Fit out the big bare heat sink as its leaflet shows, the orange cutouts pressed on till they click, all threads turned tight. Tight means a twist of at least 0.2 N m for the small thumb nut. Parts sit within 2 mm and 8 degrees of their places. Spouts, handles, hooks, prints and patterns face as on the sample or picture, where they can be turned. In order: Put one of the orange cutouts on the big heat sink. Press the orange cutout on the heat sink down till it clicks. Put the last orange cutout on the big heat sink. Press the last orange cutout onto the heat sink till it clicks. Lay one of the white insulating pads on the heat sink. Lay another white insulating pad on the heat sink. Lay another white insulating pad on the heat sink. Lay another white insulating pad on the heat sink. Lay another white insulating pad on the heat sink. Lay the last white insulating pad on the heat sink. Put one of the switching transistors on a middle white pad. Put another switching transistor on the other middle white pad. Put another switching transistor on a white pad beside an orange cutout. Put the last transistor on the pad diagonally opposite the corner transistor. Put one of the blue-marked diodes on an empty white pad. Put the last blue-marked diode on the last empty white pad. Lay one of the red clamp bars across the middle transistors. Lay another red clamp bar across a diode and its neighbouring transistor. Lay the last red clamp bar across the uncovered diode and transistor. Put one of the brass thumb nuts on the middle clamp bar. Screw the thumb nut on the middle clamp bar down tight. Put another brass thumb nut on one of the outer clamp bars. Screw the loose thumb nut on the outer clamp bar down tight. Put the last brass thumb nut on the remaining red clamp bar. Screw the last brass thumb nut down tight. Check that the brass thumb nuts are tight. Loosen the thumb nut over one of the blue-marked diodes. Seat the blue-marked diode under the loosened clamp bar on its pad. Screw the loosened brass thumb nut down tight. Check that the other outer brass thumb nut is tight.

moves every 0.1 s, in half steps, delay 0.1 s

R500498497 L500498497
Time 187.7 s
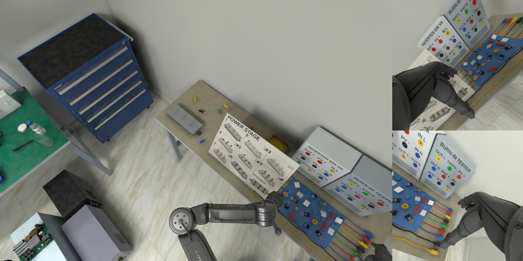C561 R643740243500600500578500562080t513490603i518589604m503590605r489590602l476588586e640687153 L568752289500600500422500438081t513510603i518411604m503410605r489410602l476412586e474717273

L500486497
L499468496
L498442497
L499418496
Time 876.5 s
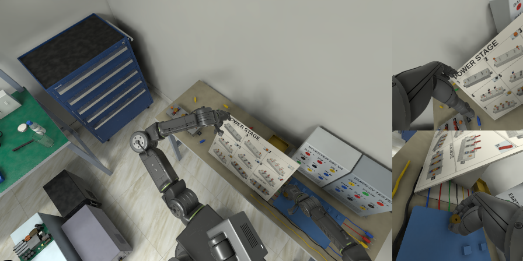C561 R599797311500600500473500596019t513522604i518553606m503555605r490551602l477551592e624719225 L518724378500600499430500429081t513510603i518411604m503410605r489410602l476412586e431707352

Rt501517495i499489496m500494498r500497499
Rt501514496
R501496498t501512496i500491497m501495498r500498499
R501492498t501515496i500490497m501495498
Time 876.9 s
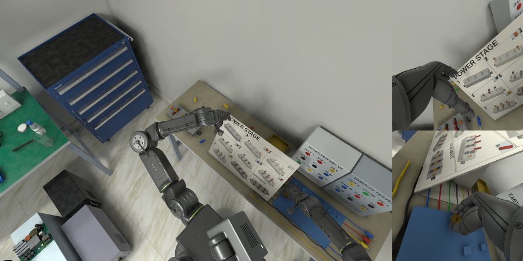C561 R599797311500600500473500596018t513523604i518553605m503555605r490550602l477549592e624719225 L518724378500600499430500429081t513510603i518411604m503410605r489410602l476412586e431707352

R501486498t501517495
R499480497t501518495i499489497m500494498
R499466497
R497452496
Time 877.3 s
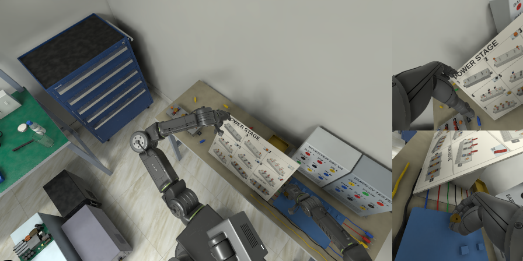C561 R599795311500600500473500596018t513524604i519553606m503555605r490549601l477549592e624718225 L518724378500600499430500429081t513510603i518411604m503410605r489410602l476412586e431707352

R497434496
R493424492
R485426481e497462474
R471438468
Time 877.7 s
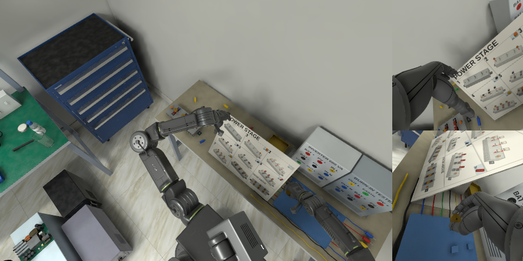C561 R599784310500600500474500596017t512524604i518553606m503555605r490549601l477549592e624714222 L518724378500600499430500429081t513510603i518411604m503410605r489410602l476412586e431707352

R453450450
R436458435
R424458423
R420460418e494484444
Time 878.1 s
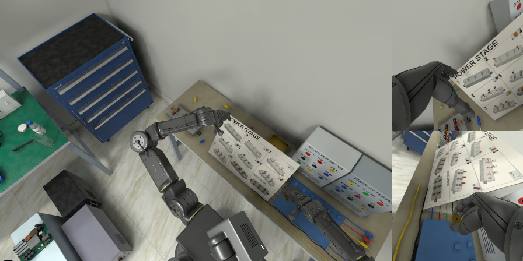C561 R591776302500600500474500596017t512524604i518553606m503555605r490549601l477549592e624709215 L518724378500600499430500429081t513510603i518411604m503410605r489410602l476412586e431707352

R430466425e493486452
R442474440
R465484463
R482492482
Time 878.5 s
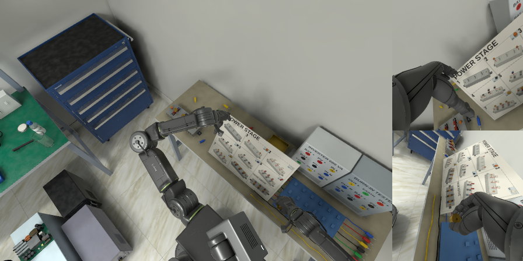C561 R580770290500600500474500596017t512524604i518553606m503555605r490549601l477549592e622706206 L518724378500600499430500429081t513510603i518411604m503410605r489410602l476412586e431707352

hold
hold
hold
hold
B500503500
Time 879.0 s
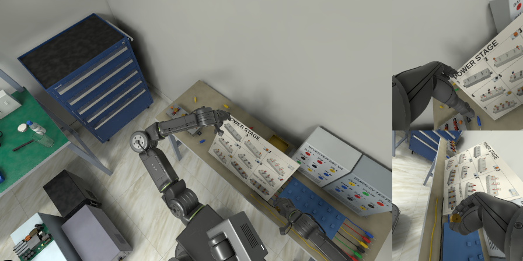C561 R578769289500600500473500596017t512524604i518553606m503555605r490549601l477549592e622706205 L518724378500600499430500429081t513510603i518411604m503410605r489410602l476412586e431707352

B500507499
B499513498
B499518497
B498524497
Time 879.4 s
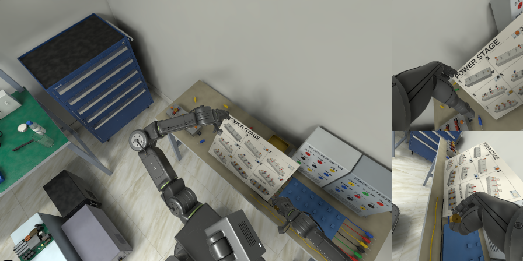C561 R576770291500600500474500597017t512524604i518553606m503555605r490549601l477549592e620706206 L516724380500600500430500429081t513510603i518411604m503410605r489410602l476412586e429707353

B498529496
B498534495
B498539495
B497544494
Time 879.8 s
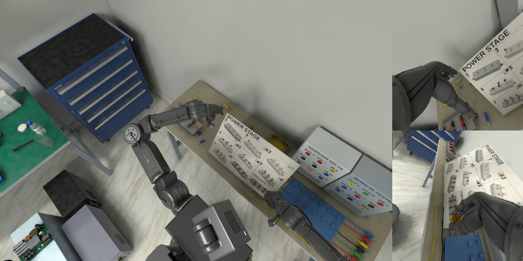C561 R567769298500600500475500597017t512524604i518553606m503555605r490549601l477549592e611706212 L508724387500600500429500430081t513510603i518411604m503410605r489410602l476412586e422707362

B497548494
B497552493
B497556492
B497559491
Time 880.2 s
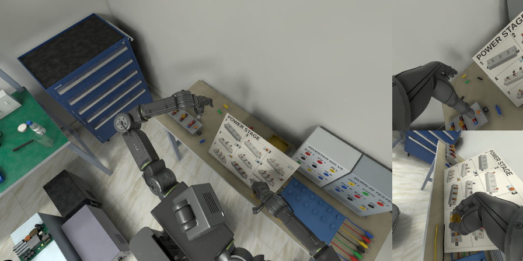C561 R553769310500600500477500597017t512524604i518553606m503555605r490549601l477549592e596706223 L496724401500600500428500431081t513510603i518411604m503410605r489410602l476412586e410707376

Rt501516495i498488496m501493497 B497563491
B496566491
B496568491
Rt501514496i500490496m501494498 B496570491
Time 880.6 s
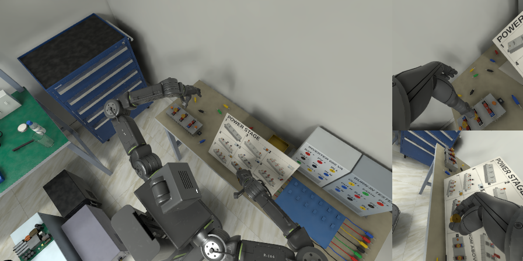C561 R536770326500600500479500598018t512524604i517553606m503555605r490549601l477549592e577706237 L481724418500600500426499433081t513510603i518411604m503410605r489410602l476412586e394707395

Rt500511497i500491497m500495498 B496572490
B496574490
B496575490
B496576490
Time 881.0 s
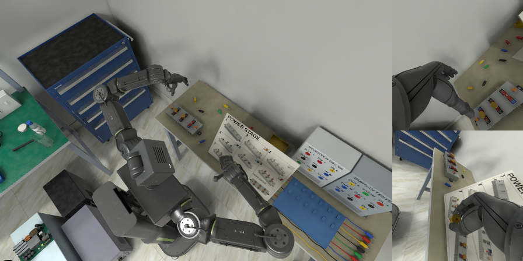C561 R516769345500600500482500598018t512523604i517553605m503555605r490549601l477549592e555706254 L464724438500600500424500435081t513510603i518411604m503410605r489410602l476412586e377707417

B495576489
B495575489
B496574490
B496574490
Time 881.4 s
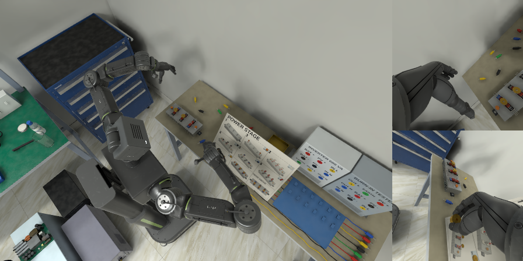C561 R496769365500600500485500599018t512523604i517553605m503555605r490549601l477549592e532706273 L446724460500600499422500437081t513510603i518411604m503410605r489410602l476412586e359707441

B496573490
B496571490
B497568491
B496566491
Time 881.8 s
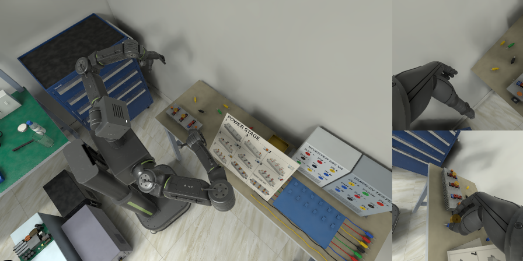C561 R477769385500600500488500599018t512523604i517553605m503555605r490549601l477549592e511706292 L430724481500600499420500440081t513510603i518411604m503410605r489410602l476412586e343707465

B496563491
B497560492
B497556492
B497552493
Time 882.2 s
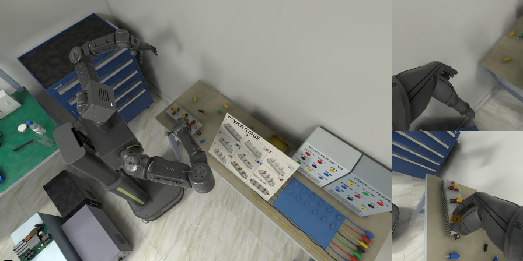C561 R462769402500600500490500600018t512523604i517553605m503555605r490549601l477549592e493706309 L417724499500600499419500442081t513510603i518411604m503410605r489410602l476412586e329707486

B497548493
B498544494
B498539495
B498534496
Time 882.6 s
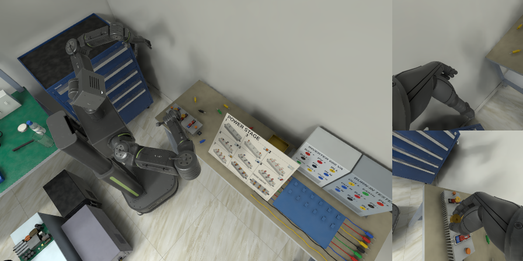C561 R450769415500600500492500600018t512523604i517553605m503555605r490549601l477549592e479706323 L408724514500600499418500443081t513510603i518411604m503410605r489410602l476412586e319707502

B498529496
B498524496
B498519497
B499513498
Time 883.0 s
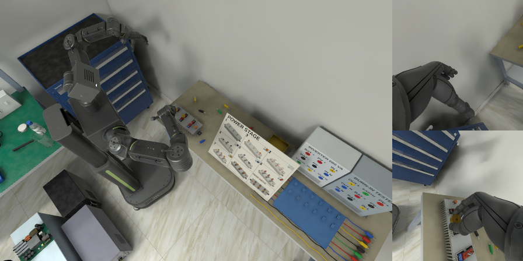C561 R444769423500600500493500600018t512523604i517553605m503555605r490549601l477549592e471706331 L402724522500600499417500444081t513510603i518411604m503410605r489410602l476412586e312707513

B500507499
hold
hold
hold
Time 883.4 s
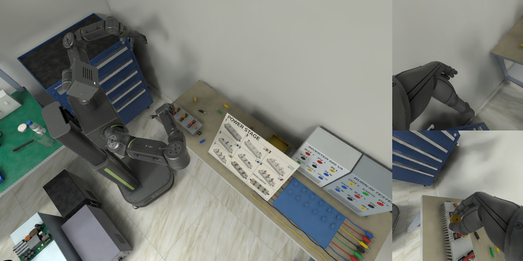C561 R442769425500600500493500600018t512523604i517553605m503555605r490549601l477549592e468706333 L401724524500600499417500444081t513510603i518411604m503410605r489410602l476412586e311707516

hold
hold
hold
hold
